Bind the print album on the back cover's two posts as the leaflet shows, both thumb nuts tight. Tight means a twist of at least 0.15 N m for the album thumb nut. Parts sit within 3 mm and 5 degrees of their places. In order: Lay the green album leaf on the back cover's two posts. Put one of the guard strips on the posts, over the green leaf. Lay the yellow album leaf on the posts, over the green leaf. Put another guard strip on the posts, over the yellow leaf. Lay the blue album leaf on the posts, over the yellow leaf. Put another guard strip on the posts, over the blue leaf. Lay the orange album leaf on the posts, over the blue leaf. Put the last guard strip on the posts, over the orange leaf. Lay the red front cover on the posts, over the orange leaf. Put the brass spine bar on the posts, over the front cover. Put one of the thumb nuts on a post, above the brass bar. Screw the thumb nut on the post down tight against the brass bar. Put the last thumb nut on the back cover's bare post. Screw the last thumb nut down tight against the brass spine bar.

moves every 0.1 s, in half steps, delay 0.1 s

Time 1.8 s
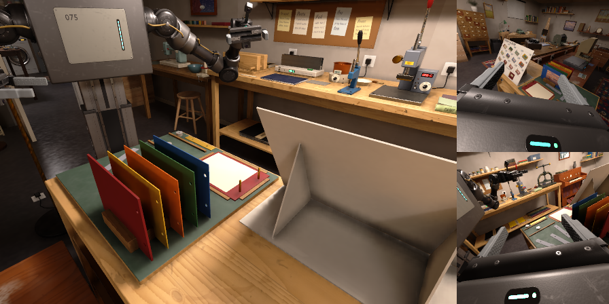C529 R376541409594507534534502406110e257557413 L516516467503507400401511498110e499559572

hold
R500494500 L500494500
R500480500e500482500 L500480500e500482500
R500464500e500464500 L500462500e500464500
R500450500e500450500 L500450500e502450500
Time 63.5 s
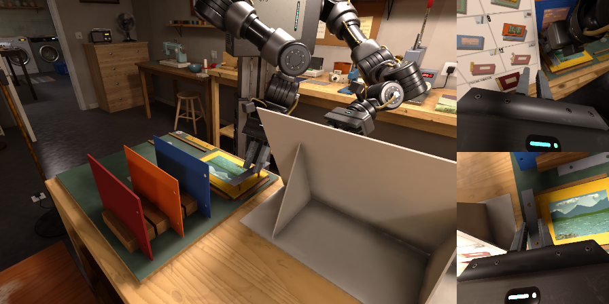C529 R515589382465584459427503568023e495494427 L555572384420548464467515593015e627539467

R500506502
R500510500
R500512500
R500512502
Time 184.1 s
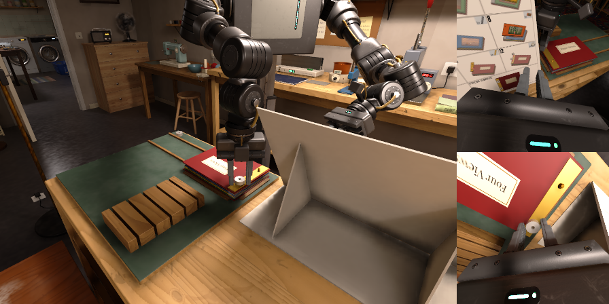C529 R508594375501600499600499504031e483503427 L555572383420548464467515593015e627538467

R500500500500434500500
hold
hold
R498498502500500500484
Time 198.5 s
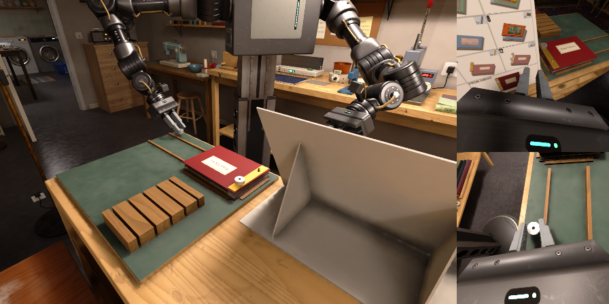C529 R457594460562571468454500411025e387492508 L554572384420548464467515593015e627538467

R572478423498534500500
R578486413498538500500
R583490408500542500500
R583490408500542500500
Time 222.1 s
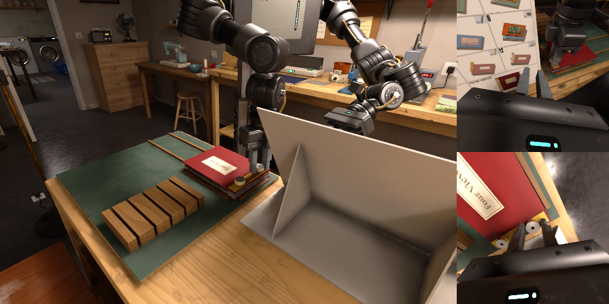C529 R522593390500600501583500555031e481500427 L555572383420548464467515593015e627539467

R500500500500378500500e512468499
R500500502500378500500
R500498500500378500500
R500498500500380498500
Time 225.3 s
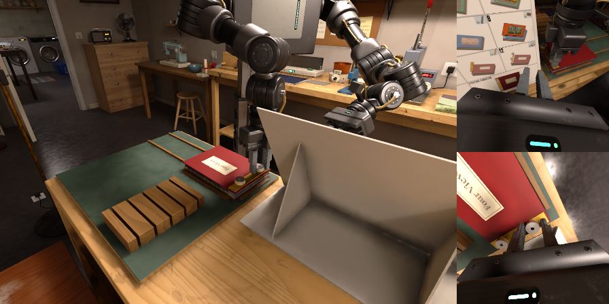C529 R522593390500600501583500555032e481499427 L555572383420548464467515593015e627538467

R500498500500378500500e512468499
R500500500500378500500
R500500500500380500500
R500500502500378500500
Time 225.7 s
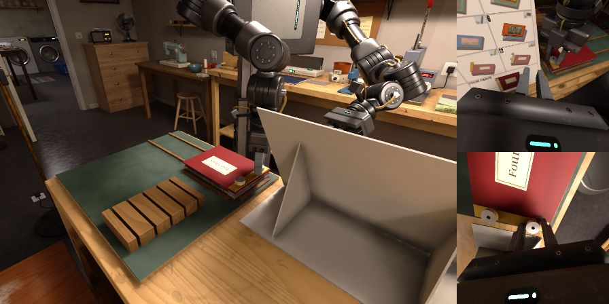C529 R522593390500600501516499599032e483493426 L554572384420548464467515593015e627538467

R500498500500380498500e500492498
R500498500500378498500e498498498
R500500500500380500500e500504500
R500500500500394500483e500506498
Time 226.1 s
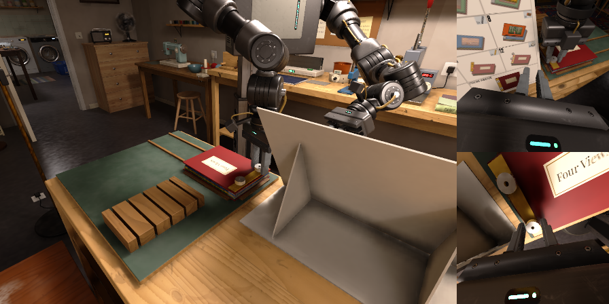C529 R522593390500600501438499578032e484491426 L555572383420548464467515593015e627538467

R500500500500472500500
R500500500500556500500
R500500500500608500500
R500500500500620500500
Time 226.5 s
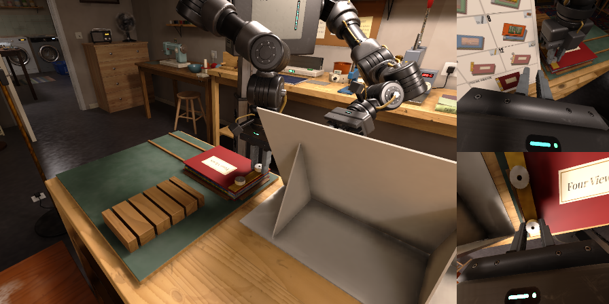C529 R522593390500600501427499568025e483493426 L555572383420548464467515593015e627539467

R500500500500620500500
R500500500500622500500
R500500500500622502500e498518504
R500500500500622502500e502508502
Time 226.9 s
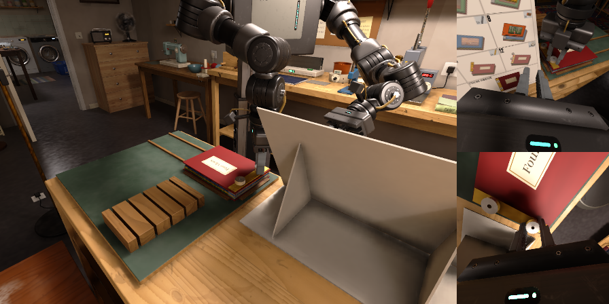C529 R522593390500600501511499599025e481499427 L555572383420548464467515593015e627539467

R500500500500620500500e502500498
R500500502500622500500
R500500502500620500500e496502500
R500500502500622500500
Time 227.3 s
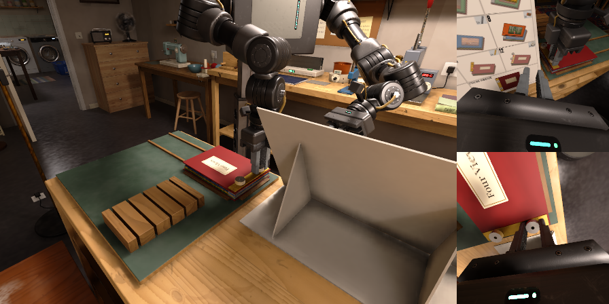C529 R522593390500600501581500559025e481501427 L555572383420548464467515593015e627538467

R500500502500620502500e500512502
R500500502500614502500
R500500502500576500500
R500500502500534500500
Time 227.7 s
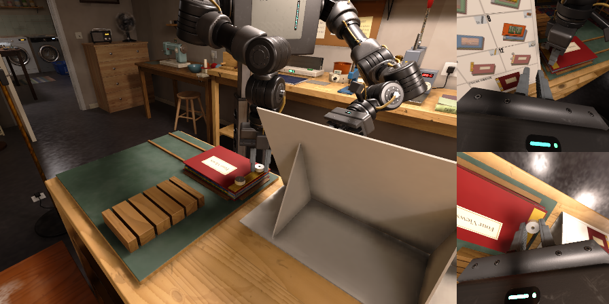C529 R522593390500600501599500484025e480503427 L555572383420548464467515593015e627539467

hold
hold
R500500502500452500510
R500500502500406500507
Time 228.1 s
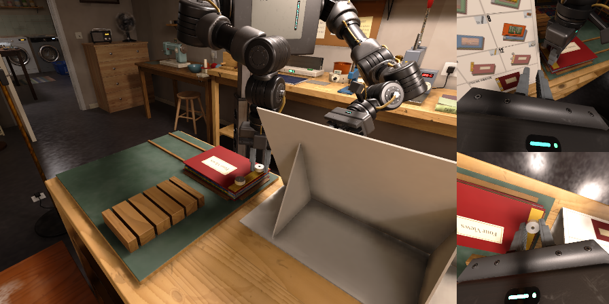C529 R522593390500600501598500479025e480504427 L555572383420548464467515593015e627539467

R500500502500380500500e508472495
R500500500500378500500
R500500500500378500500
R500500500500378500500
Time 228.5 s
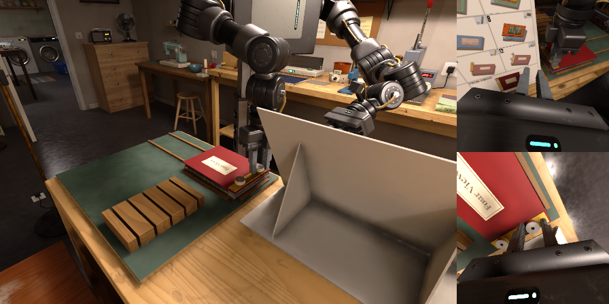C529 R522593390500600501584500555032e481500427 L555572384420548464467515593015e627538467

R500498498500378500500e510470499
R500498500500378500500
R500498500500378500500
R500498500500380498500
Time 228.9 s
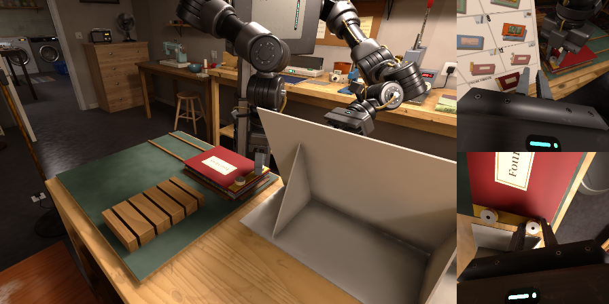C529 R522593390500600500515500599032e483495426 L554572384420548464467515593015e627538467

R500500502500380500500
R500500500500380500500e506492498
R500500500500378500500e500504498
R500500500500394500483
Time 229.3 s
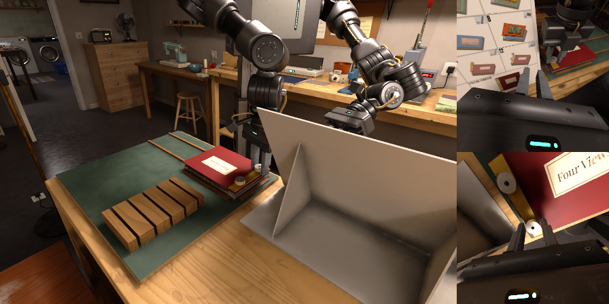C529 R522593390500600501438499578032e484491426 L555572384420548464467515593015e627538467

R500500500500470500500
R500498500500556500500
R500500500500610500500
R500500500500622500500
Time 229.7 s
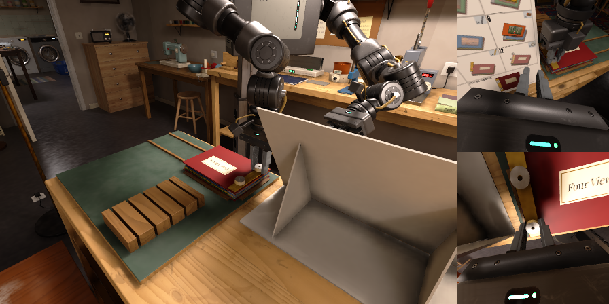C529 R522593390500600501433499574025e484493426 L554572383420548464467515593015e627539467

R500500500500622500500
R500500500500622500500
R500500500500622500500
R500500500500622500500e496514502
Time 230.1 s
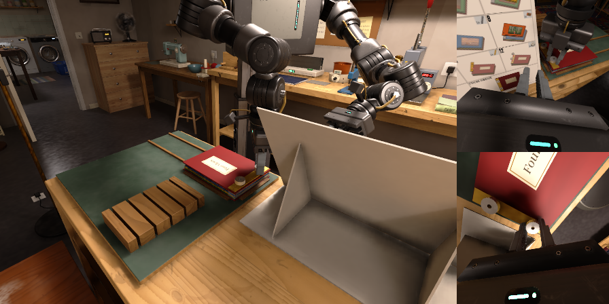C529 R522594390500600501510499599025e481499427 L555572383420548464467515593015e627539467

R500500500500622500500e500506500
R500500500500622500500e502498498
R500500500500620500500
R500500500500620500500e500502498
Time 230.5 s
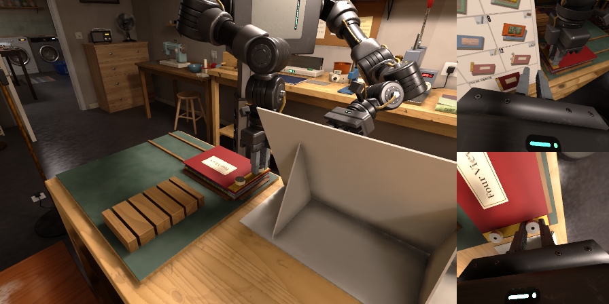C529 R522594390500600501581500559025e481501427 L555572384420548464467515593015e627538467

R500500500500622502500
R500500500500614502500
R500500500500576500500
R500500500500532500500
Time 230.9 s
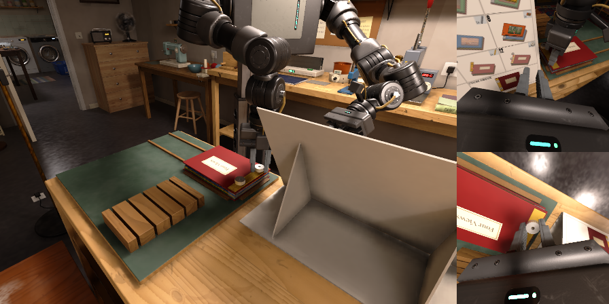C529 R522594390500600501599500485025e480503427 L554572384420548464467515593015e627538467

hold
hold
R500500500500454500510
R500500500500408500507e506476496
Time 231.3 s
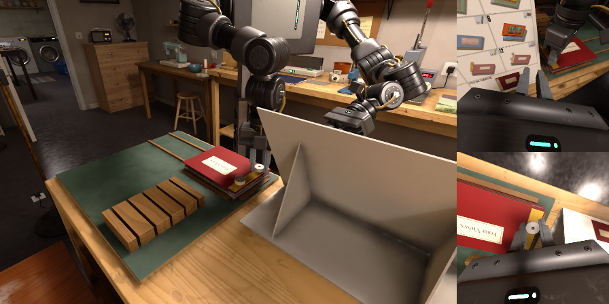C529 R522594390500600501598500478025e480504427 L555572384420548464467515593015e627538467

R500500500500382500500
R500500500500378500500
R500498502500378500500
R500498502500378500500
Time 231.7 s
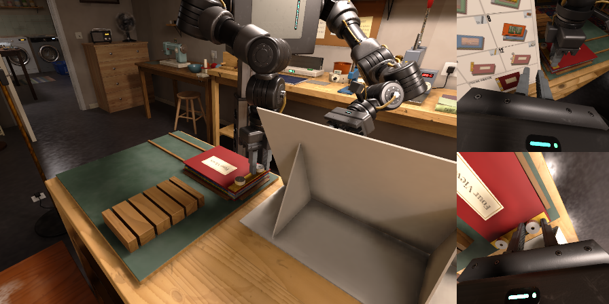C529 R522594390500600501589500546032e481499427 L555572383420548464467515593015e627538467

R500498500500378498500e508468497
R500500500500380498500
R500500500500378500500
R502500502500380500500
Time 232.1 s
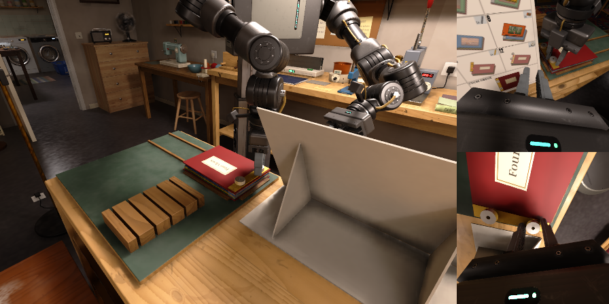C529 R522594390500600501516499599032e483494426 L554572384420548464467515593015e627538467

R500500500500378500500e506492498
R500498500500380500500e502498498
R498500500500378500500e500502498
R500500500500394500483e498506500
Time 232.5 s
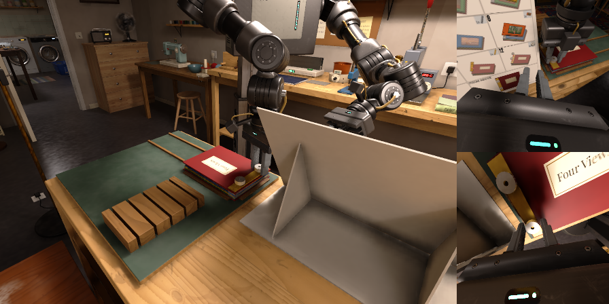C529 R522594390500600501438499578032e484492426 L555572384420548464467515593015e627539467

R500500500500470500500 Le500500500
R500500500500556500500
R500498500500610500500
R500498500498622500500
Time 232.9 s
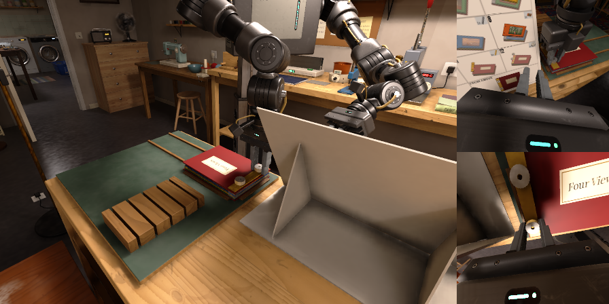C529 R522594390500600501433499574025e483494426 L555572383420548464467515593015e627538467

R500498500500624500500
R500498500500622500500
R500498500500622500500e492522503
R500498500500622500500e496510502
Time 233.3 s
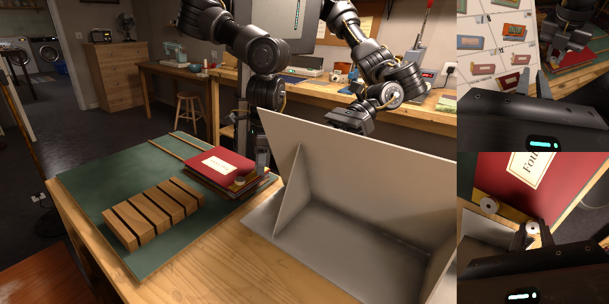C529 R522594390500600501511499599025e481500427 L555572383420548464467515593015e627538467

R500498502500622500500e498500500
R500498502500622500500e498498500
R500498502500622502500e504496500
R500498502500622502500
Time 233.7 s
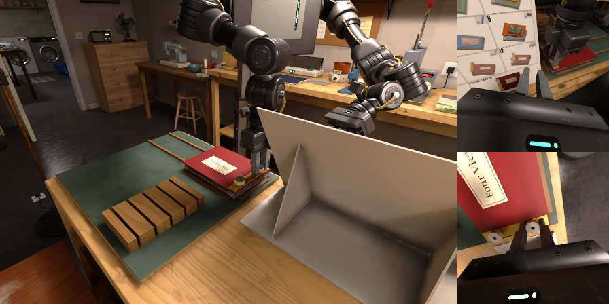C529 R522594390500600500574500567025e480501427 L555572383420548464467515593015e627538467

R500498502500622500500
R500498502500616500500
R500498502500576500500
R500498502500532500500
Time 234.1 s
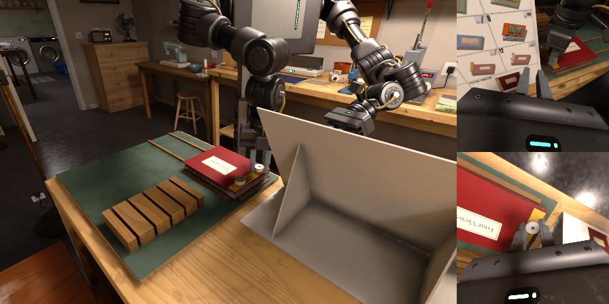C529 R522594390500600501599500485025e480504427 L554572383420548464467515593015e627538467

hold
hold
R500498502500456500510
R500498502500410500507e506476494
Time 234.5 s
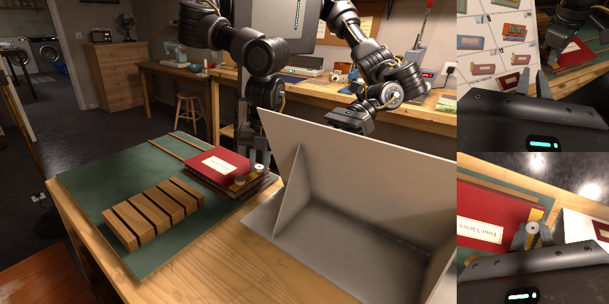C529 R522594390500600501598500480025e480505428 L555572383420548464467515593015e627538467

R500498500500382500500
R502498500500382500500
R502500500500382500500
R500500500500382500500
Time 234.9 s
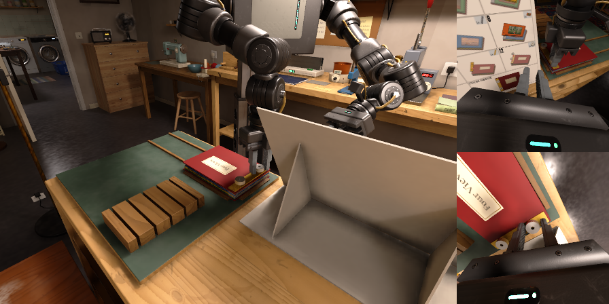C529 R522594390500600501589500545032e481501427 L555572384420548464467515593015e627538467

R498500500500380500500e508468499
R500498500500380500500
R500498502500380500500
R500500502500390500500
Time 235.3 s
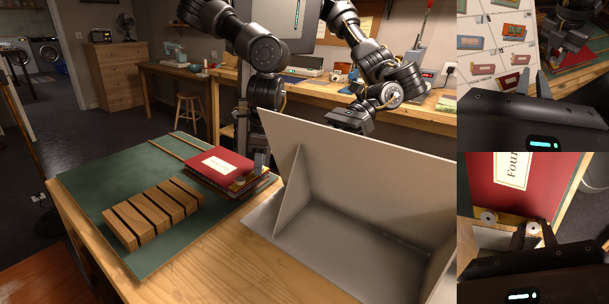C529 R522594390500600500519500598032e483495426 L554572384420548464467515593015e627538467

R500500500500426500500
hold
R500498500500494500500
R498498500500500500483
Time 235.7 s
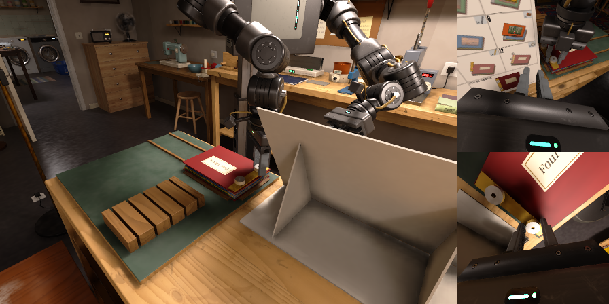C529 R522594390500600500476500597032e484492426 L555572383420548464467515593015e627538467

hold
R500500500
hold
hold
hold
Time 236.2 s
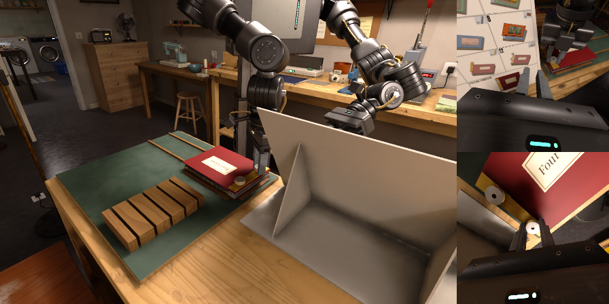C529 R522594390500600500476499597025e484492426 L554572384420548464467515593015e627538467

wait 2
R500500500500516500500
R500500500500536500500
R500500500500566500500
R500500500500592500500e492518501
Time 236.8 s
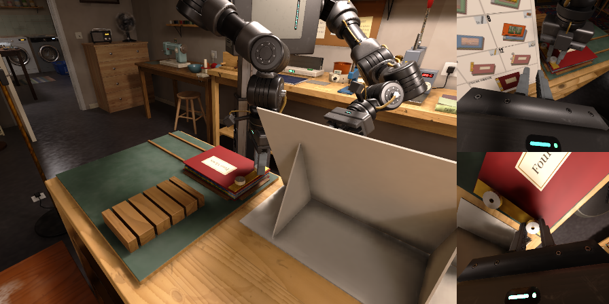C529 R522594390500600500486499599025e483493426 L555572384420548464467515593015e627538467

R500500500500608500500
R500500500500610500500
R500500500500612500500
R500500500500612500500
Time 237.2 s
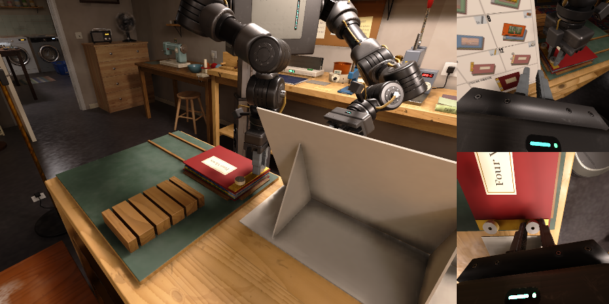C529 R522594390500600501559500581025e482497427 L555572384420548464467515593015e627538467

R500500500500610500500e496518502
R500500500500610500500
R500500500500612500500
R500500500500604500500
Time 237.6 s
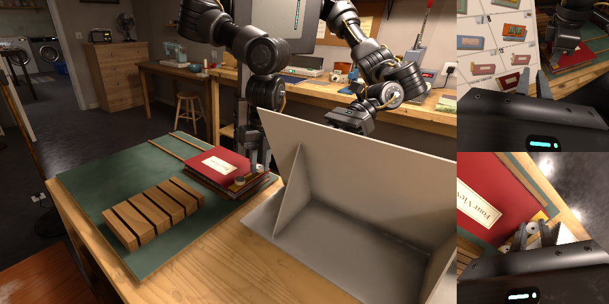C529 R522594390500600501598500517025e481502427 L555572384420548464467515593015e627538467

R500500500500568500500
R500500500500530500500
hold
hold
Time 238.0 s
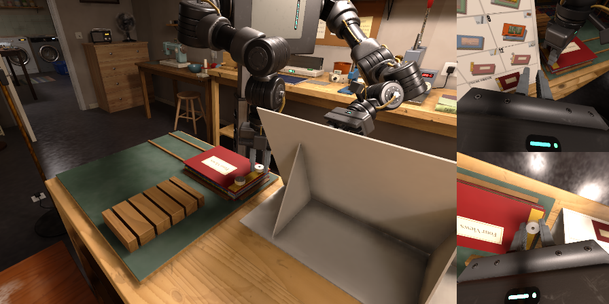C529 R522594390500600501597500477025e480505428 L555572384420548464467515593015e627538467

R500500500500458500510
R500500500500418500507e502480498
R500500500500396500500
R500500500500394500500
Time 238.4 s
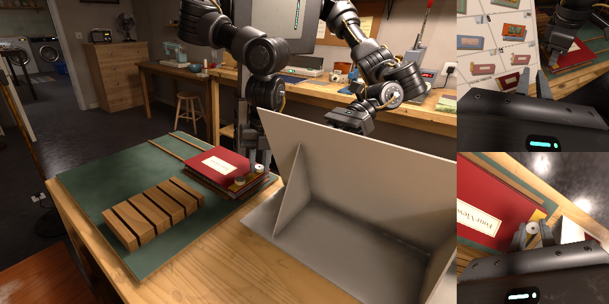C529 R522594390500600501600500503027e480503427 L554572384420548464467515593015e627538467

R500500500500392500500
R500498500500400500500
R500500502500434500500e504480500
R500498500500472500500
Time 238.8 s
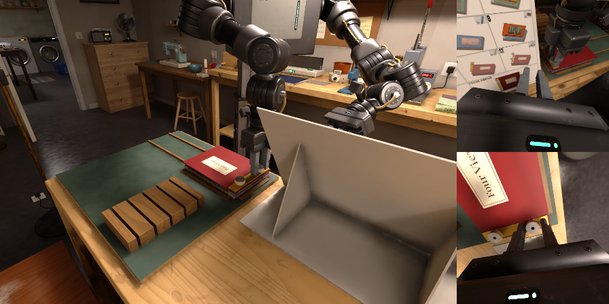C529 R522594390499600501569500573032e481500427 L555572383420548464467515593015e627539467

hold
R500500500500500500483
hold
hold
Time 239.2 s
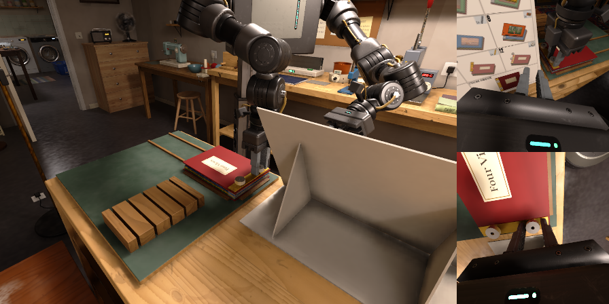C529 R522594390500600501564500577032e482498427 L555572384420548464467515593015e627538467

hold
hold
hold
R500500502500518500500
R500500502500536500500
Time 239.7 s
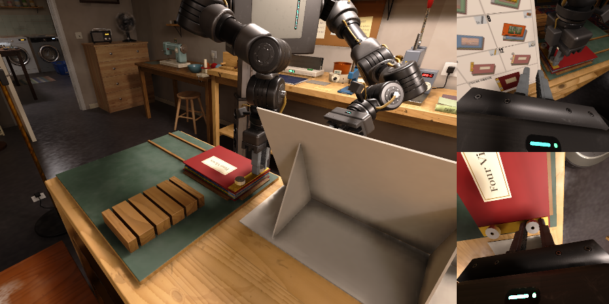C529 R522594390500600501565500576024e482498427 L555572384420548464467515593015e627538467

R500500502500544500500
R500500502500544500500
R500500502500546500500
R500500502500546500500
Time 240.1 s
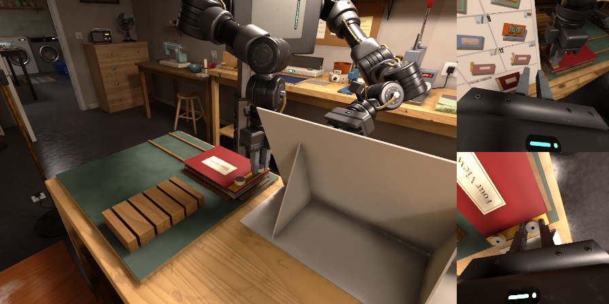C529 R522594390500600501582500558024e481500427 L555572383420548464467515593015e627538467

R500500502500546500500
R500500502500546500500
R500500502500546500500
R500500502500546500500
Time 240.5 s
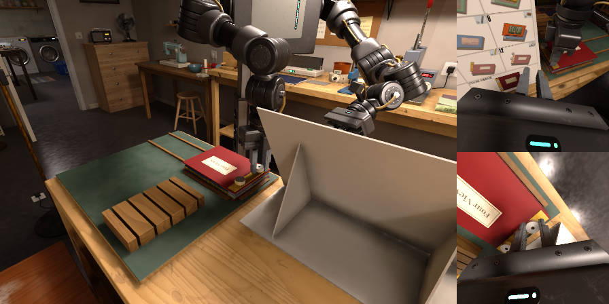C529 R522594390500600501597500525024e481502427 L555572383420548464467515593015e627538467

R500500502500546500500
R500500502500546500500
R500500502500546500500
R500500502500542502500e500502502
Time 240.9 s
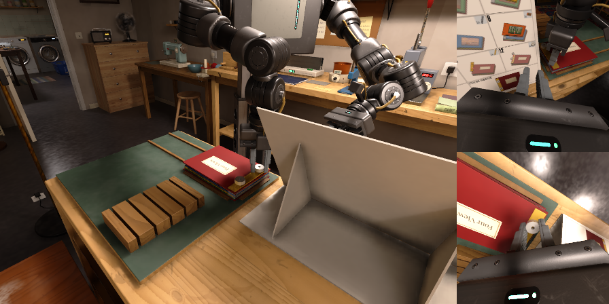C529 R522594390500600501600500498024e480504427 L555572383420548464467515593015e627538467

R500500500500528502500
hold
hold
hold
